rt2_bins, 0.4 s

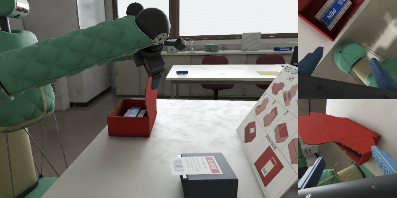R 816 -97 1019, -35 67 -66, 55 -42 -72, 94. L 584 181 1050, -10 -42 -90, -71 -61 36, 94. Base. Camera 1106 -775 1142, -38 88 -28, 92 39 -3

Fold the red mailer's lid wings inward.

0 128 129 128 128 128 128 37 175 169 127 87 157 180 37 128 128 128
